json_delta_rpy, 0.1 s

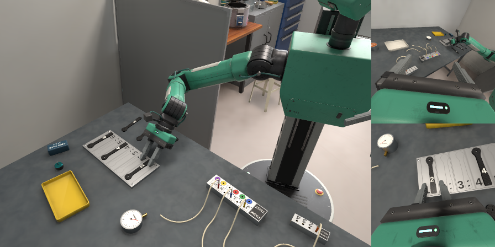R 524 -556 26, 64 -26 -72, -37 -93 1, 32. L 450 56 261, 40 -87 -29, -90 -44 5, 110. Base. Camera 1104 -200 721, -74 -27 -62, -34 94 0

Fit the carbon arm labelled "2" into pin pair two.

{"right": {"position": {"x": 0.7, "y": 0.2, "z": -0.8}, "grip": 0.00}}
